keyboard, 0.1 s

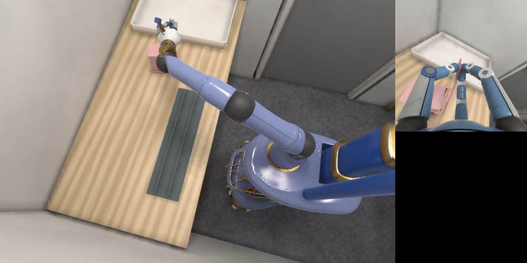R -125 818 745, 0 30 95, 99 15 -5, 0, tips 0 -13 145, 5 1 145, -5 4 145. Base. Camera 1106, -1 95 31, 100 1 0

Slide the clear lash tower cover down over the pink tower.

> a1 f5 z3
